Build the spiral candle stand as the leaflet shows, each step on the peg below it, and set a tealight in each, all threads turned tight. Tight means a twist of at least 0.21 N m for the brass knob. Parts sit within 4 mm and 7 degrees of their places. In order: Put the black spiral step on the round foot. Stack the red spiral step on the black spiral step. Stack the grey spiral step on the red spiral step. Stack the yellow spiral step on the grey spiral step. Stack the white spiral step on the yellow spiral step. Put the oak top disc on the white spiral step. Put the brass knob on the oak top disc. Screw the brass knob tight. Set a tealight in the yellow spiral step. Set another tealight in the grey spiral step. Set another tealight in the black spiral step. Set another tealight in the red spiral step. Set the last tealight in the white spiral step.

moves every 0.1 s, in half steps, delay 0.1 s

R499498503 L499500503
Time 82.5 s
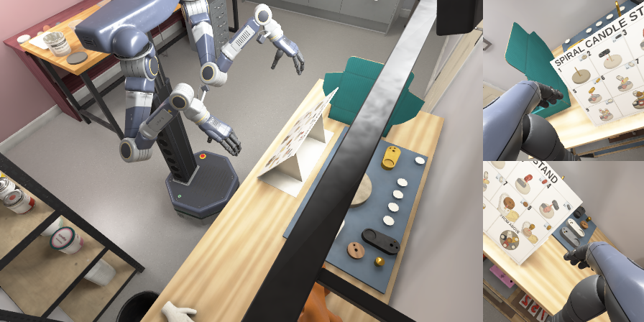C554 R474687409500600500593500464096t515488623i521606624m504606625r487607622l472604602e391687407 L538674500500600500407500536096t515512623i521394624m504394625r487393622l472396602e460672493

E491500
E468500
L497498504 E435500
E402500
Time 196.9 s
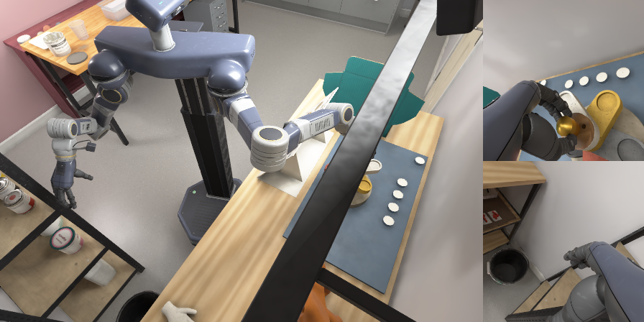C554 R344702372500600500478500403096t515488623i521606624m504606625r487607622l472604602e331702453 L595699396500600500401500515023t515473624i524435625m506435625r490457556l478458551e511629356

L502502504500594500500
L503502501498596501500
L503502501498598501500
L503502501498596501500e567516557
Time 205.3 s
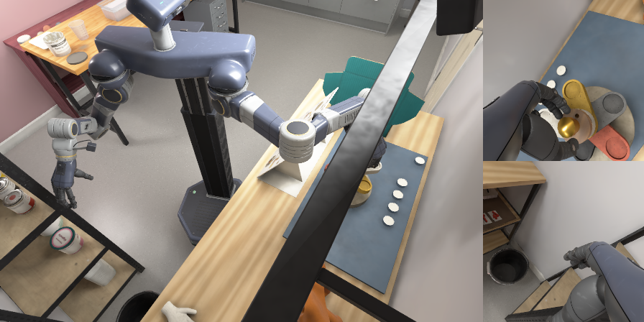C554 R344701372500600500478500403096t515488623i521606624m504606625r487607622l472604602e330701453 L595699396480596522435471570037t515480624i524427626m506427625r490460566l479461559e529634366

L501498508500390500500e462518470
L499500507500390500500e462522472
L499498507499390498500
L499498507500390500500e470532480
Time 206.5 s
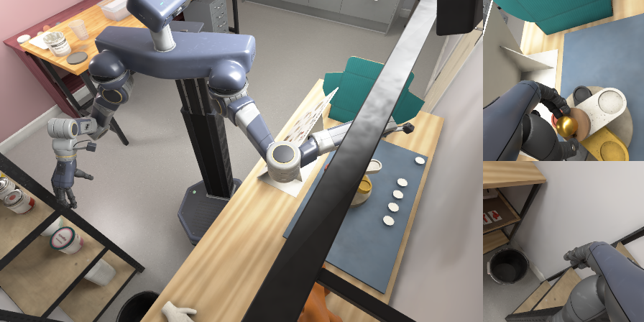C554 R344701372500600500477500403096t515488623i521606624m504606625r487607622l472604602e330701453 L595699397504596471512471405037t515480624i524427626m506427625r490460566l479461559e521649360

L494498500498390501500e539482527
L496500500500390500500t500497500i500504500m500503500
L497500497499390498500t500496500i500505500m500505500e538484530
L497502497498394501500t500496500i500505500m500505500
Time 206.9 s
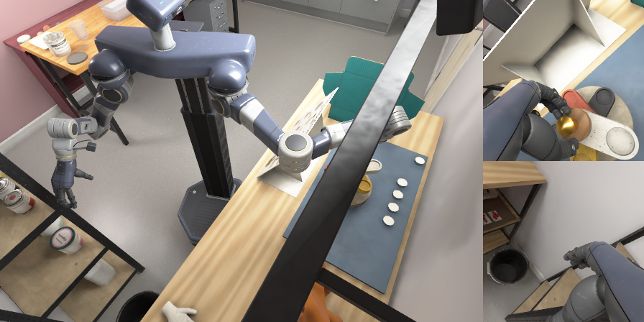C554 R344701372500600500478500403096t515488623i521606624m504606625r487607622l472604602e330701453 L595699397525596484579471446034t515478624i524430626m506429625r490460566l479461559e529645365

L497500499498432501500t500496500i500506500m500505500
L498498501500476500500i500501500m500505500
L498498501499496498500t500497501m500501500
Lt500498500i500504499m500502499
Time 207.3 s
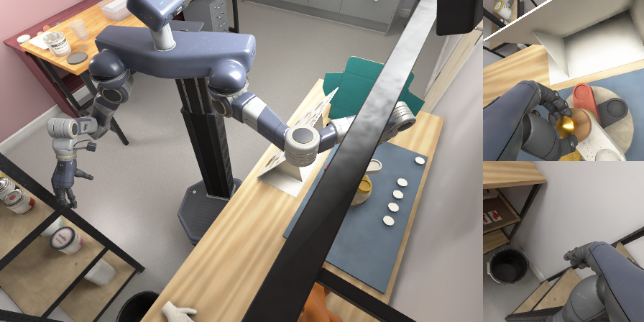C554 R344701372500600500478500403096t515488623i521606624m504606625r487607622l472604602e330701453 L595699396529596495594471482027t515475624i524433626m506433626r490460566l479461559e534643369

Lt500493498i499507498m500504498r500500498l500500498
L500498504498506501500t500492498m500505498r500500497l501500497
L500498506500542500500t500491498i499508498m500506498r500500497e490498491
L501498508500584500500r500500497l501499497
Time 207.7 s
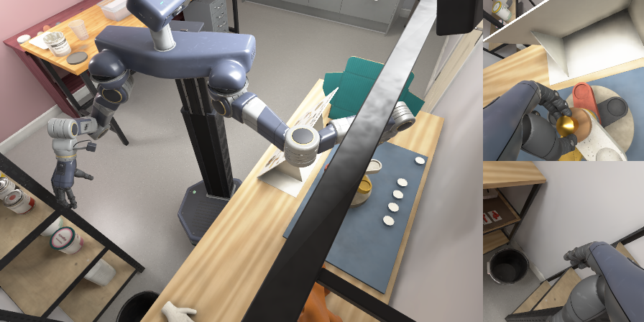C554 R344701372500600500478500403096t515488623i521606624m504606625r487607622l472604602e330701453 L595699396528596492593471477024t515473624i524434625m506434625r490460563l479461557e533643369

L501496508500606500500t501491498m500506498r500500497
L503496507502610499500t501490497i499508498m500506498r500500497l500500498e459514469
L505496507502610499500t501488497i499509498m500507498r500500497l500500498e459506469
L507498506502610499500l500500498e461504473
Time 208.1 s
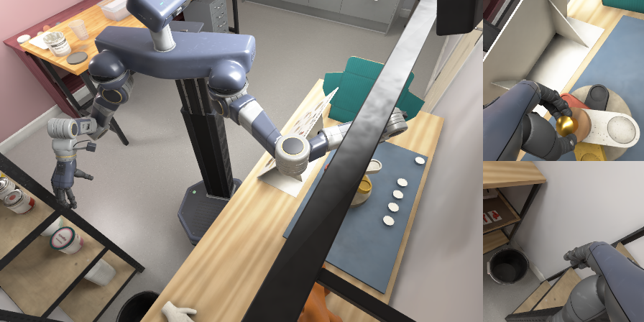C554 R344701372500600500478500403096t515488623i521606624m504606625r487607622l472604602e330701453 L595699396515595474549470418023t515473624i524434625m506434625r490460560l479460554e527646364

L506496504502610499500r500499498l500499498
L505496502500610500500t502488497i498507498l500499498
L507496501500610500500e476488484
L506496500501610497500r499499499l500499499
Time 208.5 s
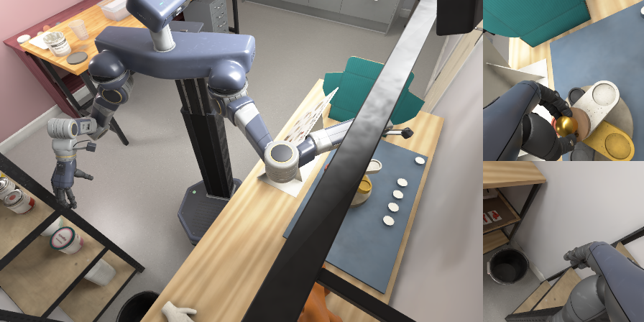C554 R344701372500600500478500403096t515488623i521606624m504606625r487607622l472604602e330701453 L595699397491595471472470409023t515473624i524435626m506435626r491459558l479459552e519647359

L506496500501610497500e486472493
L506496498502608499500
L505496496500608500500t502488497r500499499e510458509
L503496497499610498500
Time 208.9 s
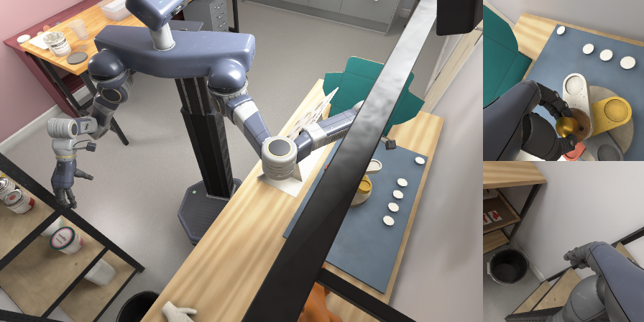C554 R344701372500600500478500403096t515488623i521606624m504606625r487607622l472604602e331701453 L595699396475596485418470450023t515473624i524435625m506435626r490458557l478458551e517641358

L500496496499610498500
L500496496499610498500e532468526
L500496494500612500500
L498496494500612500500
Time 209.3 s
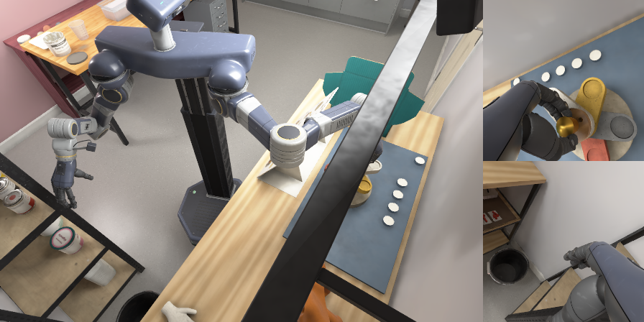C554 R344701372500600500478500403096t515488623i521606624m504606625r487607622l472604602e330701453 L595699396472596508408471527023t517474624i523436625m506436626r490458556l478458551e523634362

L496496495498610501500
L494496496498610501500e534494529
L495496498498610501500t499487497r500499499
L493496499498610501500e528504525
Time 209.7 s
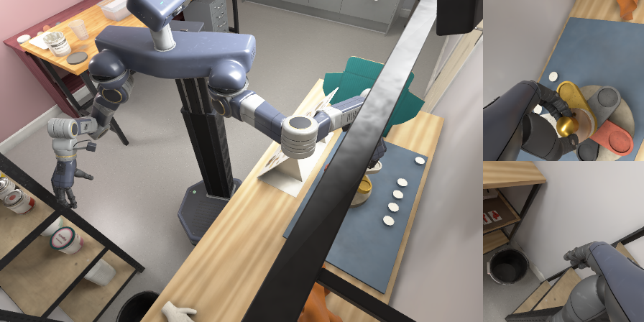C554 R344701372500600500478500403096t515488623i521606624m504606625r487607622l472604602e330701453 L595699396491595528468470590023t517474624i524436625m506436626r490458556l478458551e530632368

L494496500498612501500
L492496501498612501500e520510518
L493496503501610502500t497487497e514508512
L493496505501606502500t498490498i499506499m500504498e509510507
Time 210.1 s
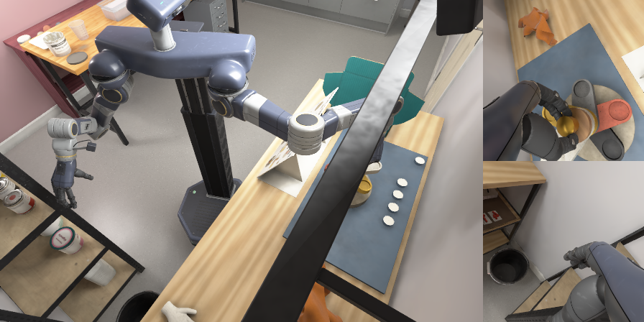C554 R344701372500600500478500403096t515488623i521606624m504606625r487607622l472604602e330701453 L595699396515595526545470584023t517473624i524435626m506436626r490457556l478458551e536634372

L495496504499572503500t499496499i500502499m500502499
L496496502499530503500t500501500i500500499m500500499
L496496502501510502500t500503500i500499500m500499500
L496494502501502502500t500504500i499498500m500498500
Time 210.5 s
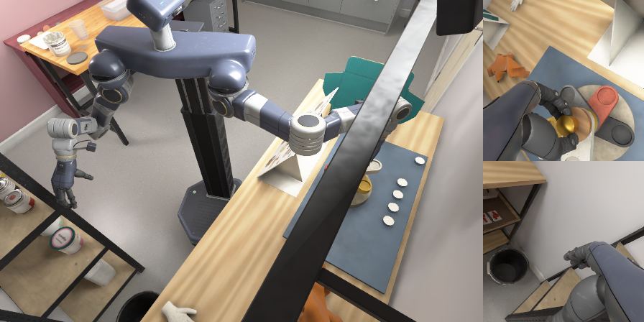C554 R344701372500600500478500403096t515488623i521606624m504606625r487607622l472604602e330701453 L595699396524596517576470557026t518474624i524433625m507434626r490457556l478458551e537636373

L498494501500462500500t500504500i499497500m500497500
L500496500500416500500t499505500i500494499m500493499r500501502l500501501e497488499
L502498499498394501500t498502500m500495500r500502506l500502505
L504500500498390501500i500498500m500497500r500501505l500501504e487486490
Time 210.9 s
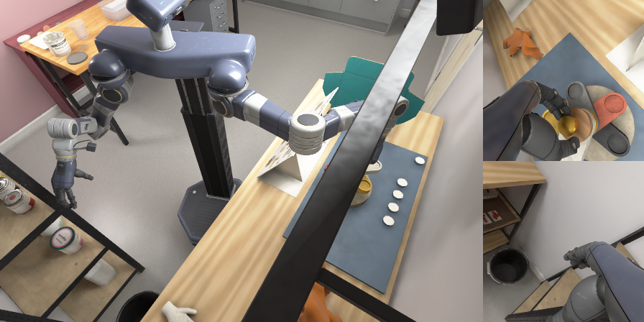C554 R344701372500600500478500403096t515488623i521606624m504606625r487607622l472604602e330701453 L595699396515596525548470583036t517479624i524428625m507428625r490458557l478459552e536635373

L505498502500390500500r500501503l500501503
L503498503500390500500r500502504l501502503e473490477
L502498504500390500500l501501503
L502498504500390500500e466500471
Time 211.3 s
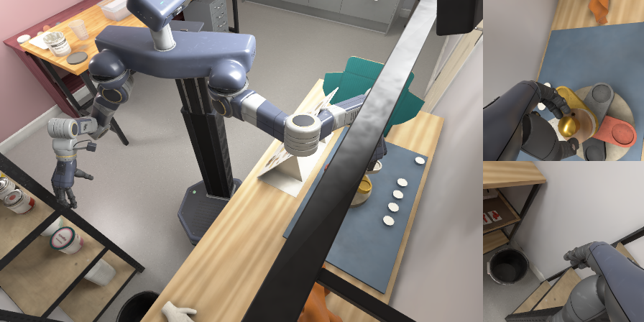C554 R344701372500600500478500403096t515488623i521606624m504606625r487607622l472604602e330701453 L595699396491596528470471591037t515479624i524427625m507427626r490460563l479462557e533632370

L502498506500390500500r500500502l500500501
L503498507499390498500l500500501e461510469
L501500508500390500500r500499501l500500501e464516472
L500498506500390500500e462526470
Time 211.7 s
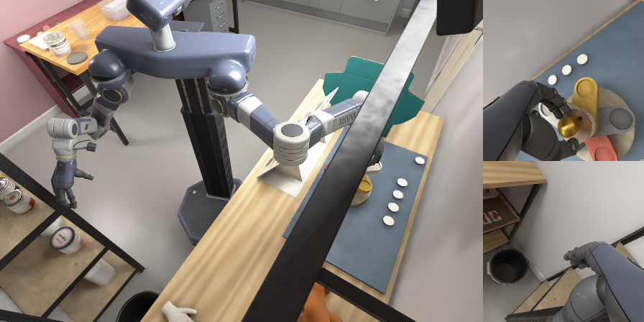C554 R344701372500600500478500403096t515488623i521606624m504606625r487607622l472604602e330701453 L595699396473596511412471538037t515479624i524427625m507427626r490461566l479461559e525634363

L500498506500390500500
L499500507500390500500e475534482
L497500508500390500500
L496498506500390500500
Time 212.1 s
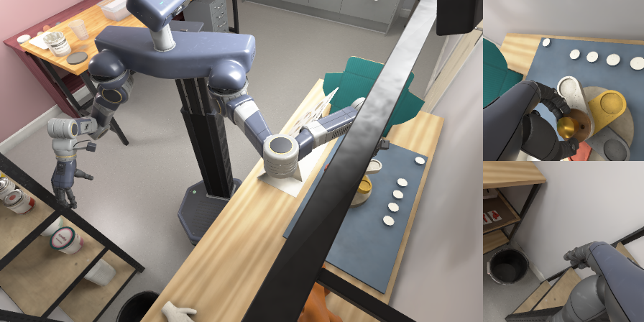C554 R344702372500600500478500403096t515488623i521606624m504606625r487607622l472604602e330701453 L595699396472596491409471469037t515479624i524427625m507427626r490460566l479461559e518640358

L496498506500388500500e499528498
L496500506498388501500
L494500507498390501500e520512511
L493500505500390500500e526506515
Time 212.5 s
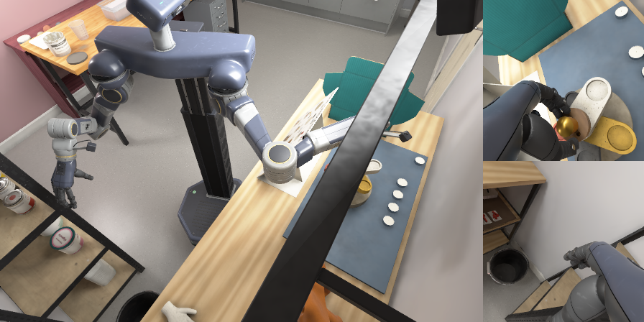C554 R344701372500600500478500403096t515488623i521606624m504606625r487607622l472604602e330701453 L595699397492596472472470409037t515479624i524427625m507427626r490460566l479461559e518647358

L494498500500388500500e532498519
L494498500498388501500
L496498500498390501500e540488529
L496498500498390501500t500497500i500503500m500504500
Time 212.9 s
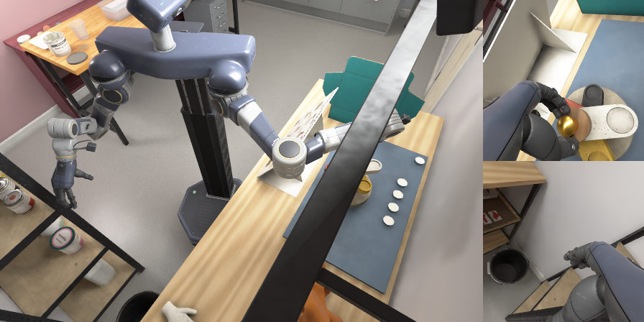C554 R344702372500600500478500403096t515488623i521606624m504606625r487607622l472604602e330702453 L595699397515596475550471418037t515479624i524427625m507427626r490460566l479461559e525647362

L496500500497390499500t500495500i500505500m500506500e536486528
L497502499500394500500i500505500
L497500497500432500500t499496500i500505500m500506500
L498498501498476501500t499496500i500505500m500501500
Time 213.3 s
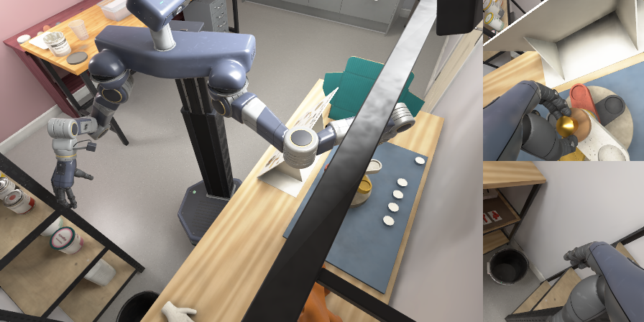C554 R344701372500600500478500403096t515488623i521606624m504606625r487607622l472604602e330701453 L595699397528596492591471472028t516475624i524431625m507432626r490460566l479461559e533644368

L498498501497496499500t500499500i500501500m500502499
Lt501494498i500502499m499504498r500500499e500490500
Re499500498 Lt501490497i499505498m499506497r500500497l501499498
L499498503500500500500t501487497i499506498m500507498
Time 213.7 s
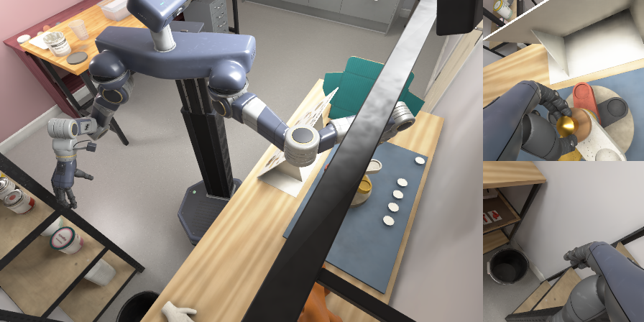C554 R344702372500600500477500403096t515488623i521606624m504606625r487607622l472604602e330702453 L595699396529595494594470482025t515474624i524433625m506434625r490460565l479461559e533643369

Lt501488497m500506498r500500497l501499497
L497496503500504500500i499507498r500500497
L498496505500542500500r500500497l500500498e490490491
Re500500500 L500496506500586500500r500500497l500500498
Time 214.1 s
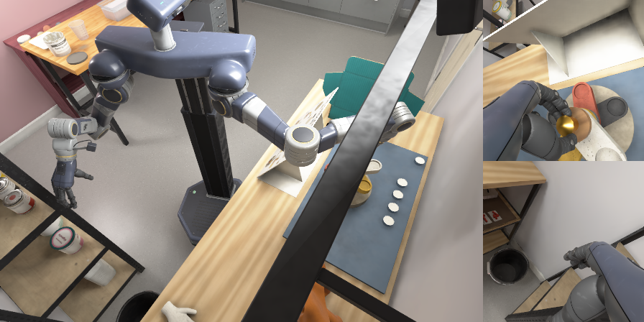C554 R344701372500600500478500403096t515488623i521606624m504606625r487607622l472604602e330701453 L595699396529596494594471481024t516472624i524433625m506434625r490460562l479460556e533643369

L501496508500606500500
L503496507502608499500m500506498r500499497l500499498e461512469
L503496507502608499500e459512469
L505496507500610500500t500490498l500499498e461514473
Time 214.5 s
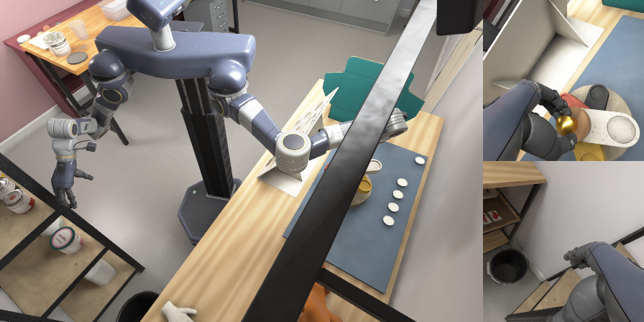C554 R344701372500600500478500403096t515488623i521606624m504606625r487607622l472604602e330701453 L595699396518596476557470424023t516472624i524433625m506434625r490460559l479460554e527643363

L507496506500610500500r499499499l500499498e464510476
L506496504501610497500e468496481
L507496501501610497500
L506496500502610499500t501488497i499506499r500499499e484478492
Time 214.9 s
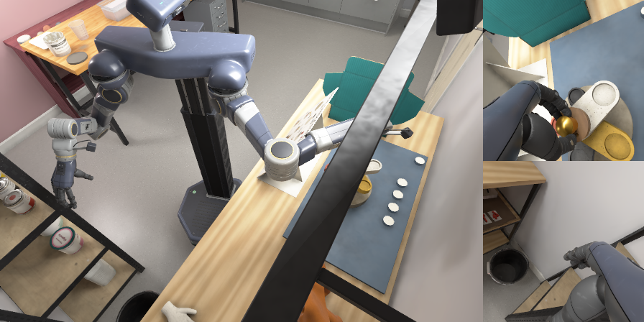C554 R344702372500600500478500403096t515488623i521606624m504606625r487607622l472604602e330701453 L595699397492595471472470409024t515473624i524434625m506434625r490458557l478458551e519644358

L506496498502610499500
L506496498500610500500e499462503
L506496498501610497500e512454512
L503496497501610497500
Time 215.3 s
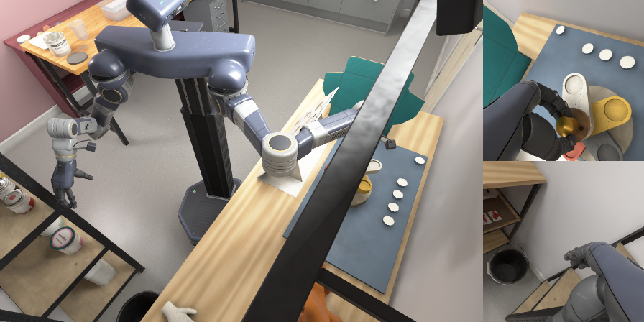C554 R344701372500600500478500403096t515488623i521606624m504606625r487607622l472604602e330701453 L595699396474595484418470451024t514473624i524434625m506434625r490458556l478458551e517638358

L502496495499610498500
L500496496500610500500e533496521
L500496496500610500500
L498496494500610500500
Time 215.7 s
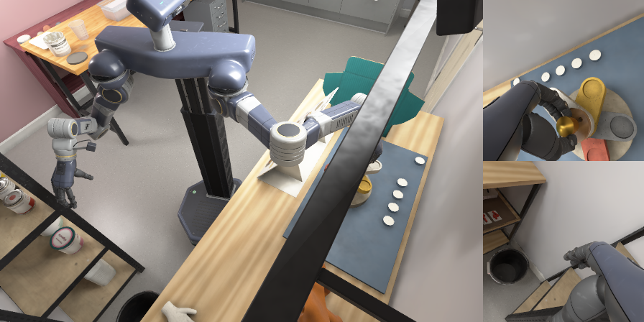C554 R344701372500600500478500403096t515488623i521606624m504606625r487607622l472604602e330701453 L595699396472596509408471527024t515473624i524434625m506435625r490458556l478458551e523632362

L496496495497610499500
L496496495498612501500e534494529
L495496498498612501500
L493496499498610501500e529492529
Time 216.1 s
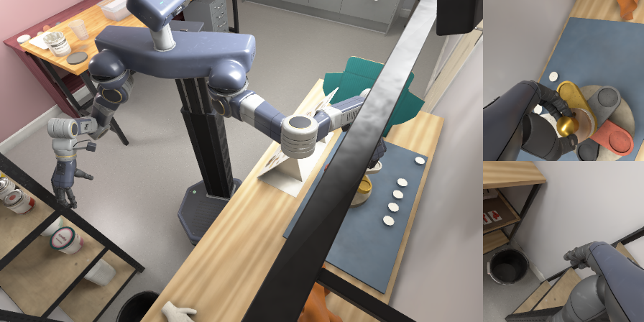C554 R344701372500600500478500403096t515488623i521606624m504606625r487607622l472604602e330701453 L595699396491595528468470590024t516473624i524434625m506435625r490458556l478458551e530632368

L493496499499610503500e524490527
L494496500501612502500
L493496503500612500500e513512510
L493496503499606503500t498491498i499505499m500504499e507510506
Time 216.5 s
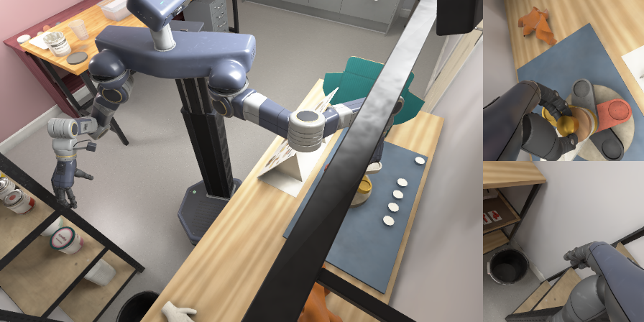C554 R344701372500600500478500403096t515488623i521606624m504606625r487607622l472604602e330701453 L595700396515595526545470584024t517473624i524434625m506435625r490458556l478458551e536632373

L494496502499570503500t499497499i500502499m500502499e506508504
L496496502499530503500t500501500i500499500m500500499
L496496502501512502500t500503500i500499500m500498500
L496494502501502502500t500504500i500498500m500497500
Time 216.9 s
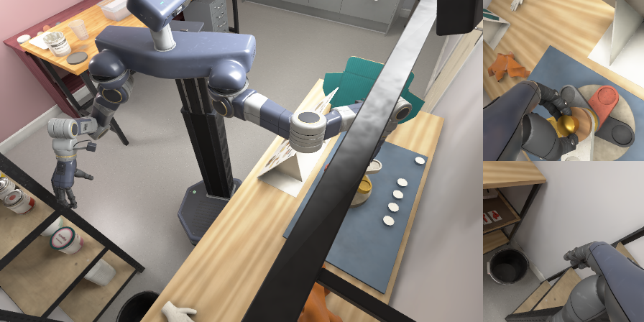C554 R344701372500600500478500403096t515488623i521606624m504606625r487607622l472604602e330701453 L595699396524596517576471557026t517474624i524432626m506433625r490458556l478458551e537634373

L498496501501462502500t500504500i500497500m500496500
L500498500500416500500t499504500i499495500m500495500r500502503l500501501e495486498
L503498501500394500500t499502500i500497500r500502506l501502505
L503498501498390501500t499501500r500502506l500501504e485484489
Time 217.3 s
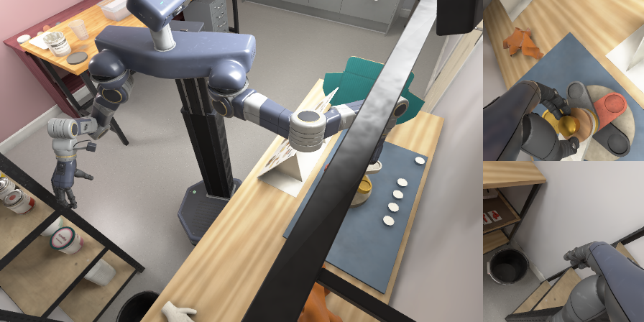C554 R344701372500600500478500403096t515488623i521606624m504606625r487607622l472604602e330701453 L595699396518595524556470577034t517478624i524428626m506429625r490458557l478459551e536632373

L503498501498390501500t499500500r500500503l500501503e481504480
L503498501500390500500r500500502l501502503
L503498503500390500500r500500502
L504498505500390500500r500500502l501501502e469504472
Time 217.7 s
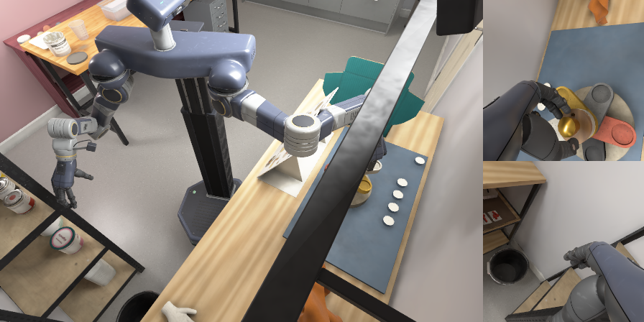C554 R344701372500600500478500403096t515488623i521606624m504606625r487607622l472604602e330701453 L595699396491596528470471591037t515479624i524427626m506427626r490460563l479461557e533633370

L502498506500390500500r500500502
L501498508500390500500r500500502l500499501e461510469
L501500508500390500500e462516470
L500498506500390500500l500499501e465524473
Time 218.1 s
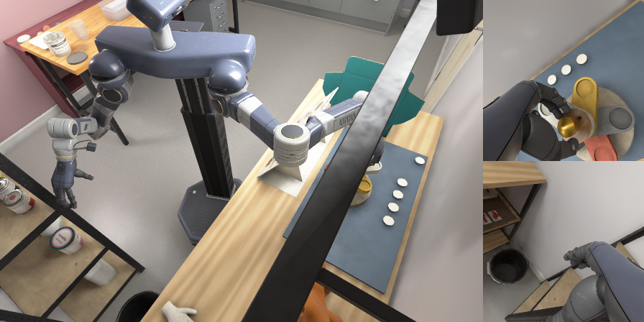C554 R344701372500600500478500403096t515488623i521606624m504606625r487607622l472604602e330701453 L595699396473596511412471538037t515479624i524427626m506427626r490460565l479461559e525634363

L499498507500390500500
L499498507500390500500e473532481
L499500507500390500500
L497500508500390500500
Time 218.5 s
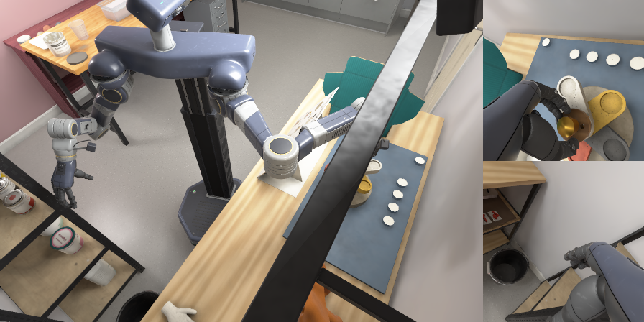C554 R344702372500600500478500403096t515488623i521606624m504606625r487607622l472604602e330701453 L595699396473596487413471460037t515479624i524427626m506427626r490460566l479461559e518640358

L496500506500388500500e499526498
L495498504500388500500
L493498505500390500500
L493500505498390501500e528500516
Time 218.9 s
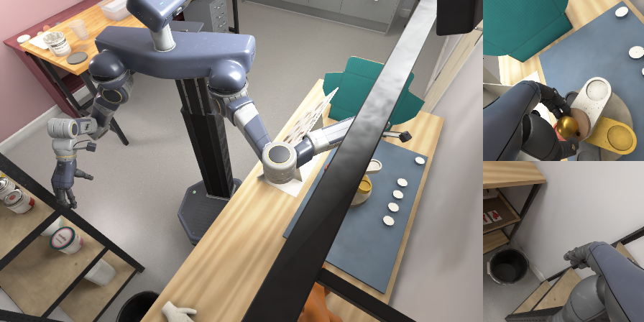C554 R344701372500600500478500403096t515488623i521606624m504606625r487607622l472604602e330701453 L595699397492596472472471408037t515479624i524427626m506427626r490460566l479461559e518647358

L494500502498388501500e534482520
L496498500498388501500
L496498500500390500500e539488527
L496500500500390500500t500497500i500504500m500504500
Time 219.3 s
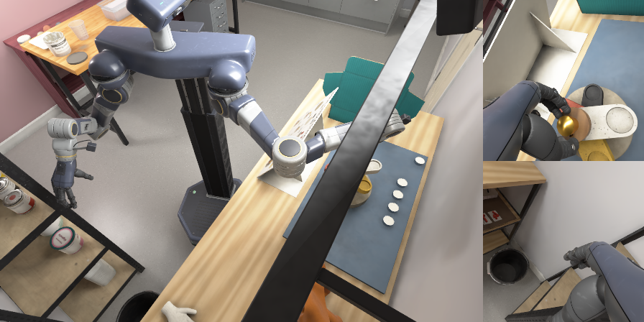C554 R344701372500600500478500403096t515488623i521606624m504606625r487607622l472604602e330701453 L595699396513596474541471414037t515479624i524427626m506427626r490460566l479461559e525646362

L495500498497390499500t500495500i500506500m500505500e536486528
L495502498497394499500i500506500m500506500
L497500499498432501500t500496500i500506500m500506500
L498498501498476501500t500501500i499501500m500506500e508490508
